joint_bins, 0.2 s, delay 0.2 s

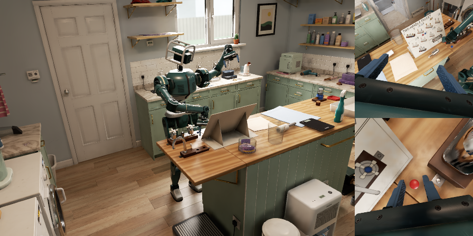R joints 76 10 -107 96 -128 94 135, 441 -50 897, 37 -34 -86, -67 -74 1, 40. L joints 99 123 -38 113 138 -93 140, 205 432 1379, 73 -37 -57, -63 -69 -36, 110. Torso joints 479. Base. Camera 1987 -1058 1811, -83 42 -38, 47 88 -6

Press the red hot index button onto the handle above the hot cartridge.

128 128 128 128 128 128 128 0 128 128 128 128 128 128 128 255 128 128 128 128
